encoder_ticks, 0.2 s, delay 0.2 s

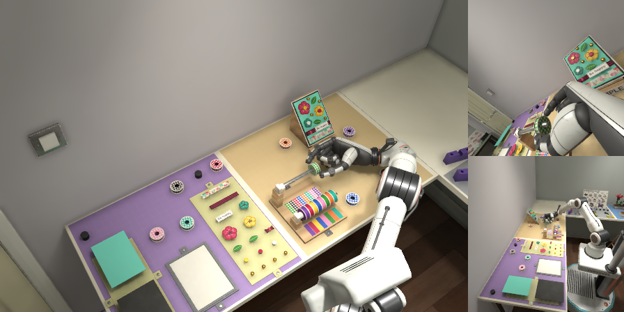R joints 50 53 78 27 127 -93, 571 -220 903, -14 98 -14, 99 14 -1, 31, tips 21 30 177, 21 101 178, 9 64 89, -14 60 80, -31 60 72. Torso joints 384. Base. Camera -205 461 2147, 58 -27 -77, -43 -90 0
2616,2646,2932,2350,3488,994,31,21,30,177,21,101,178,9,64,89,-14,60,80,-31,60,72,384,0,0,2048

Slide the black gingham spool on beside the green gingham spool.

2620,2653,2916,2343,3497,995,33,21,29,177,21,103,178,9,61,102,-14,58,88,-30,57,80,384,0,0,2048
